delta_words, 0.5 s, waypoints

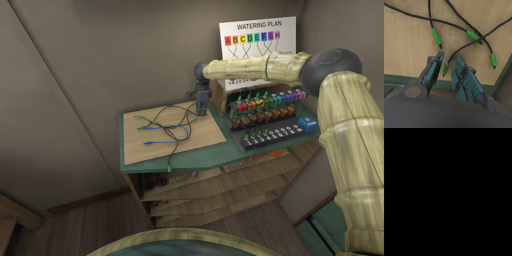R 50 593 742, 0 100 -1, -12 1 99, 29. Base. Camera 1519, 0 70 72, 100 0 0

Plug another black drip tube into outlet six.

R right 1 down 19 away 2 cw 2 close 11 B500500500
